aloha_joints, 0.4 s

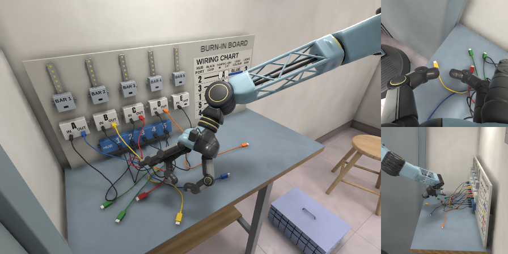R joints 33 106 63 99 -61 46 -3, 518 332 90, -41 59 -69, 72 68 15, 20, tips 0 -23 158, 30 123 159, 0 21 160, -30 125 157. Torso joints 773. Camera 147 392 505, 83 -22 -51, -27 -96 -3
[0.568, 1.847, 1.095, 1.719, -1.057, 0.802, -0.050, 0.13, 0.000, -0.023, 0.158, 0.030, 0.123, 0.159, 0.000, 0.021, 0.160, -0.030, 0.125, 0.157, 0.773]

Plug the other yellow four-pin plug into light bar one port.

[0.453, 1.867, 1.081, 1.558, -0.976, 0.974, -0.317, 0.13, 0.000, -0.023, 0.158, 0.030, 0.125, 0.156, 0.000, 0.021, 0.160, -0.030, 0.124, 0.157, 0.773]
